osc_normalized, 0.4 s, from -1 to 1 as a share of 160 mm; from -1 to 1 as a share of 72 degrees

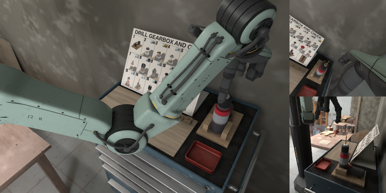R 612 -370 340, 0 0 -100, 100 -1 0, 115, tips 19 -12 148, 30 123 150, 8 125 150, -13 48 80. Base. Camera 130 -502 711, 53 52 -67, 67 -74 -5

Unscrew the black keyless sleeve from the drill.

[0.111, 0.051, -0.045, 0.002, 0.000, -0.138, -0.50, 0.001, 0.082, 0.002, -0.001, -0.087, 0.000, 0.000, -0.086, 0.000, 0.000, 0.000, 0.000, 0.000, 0.000, 0.000]
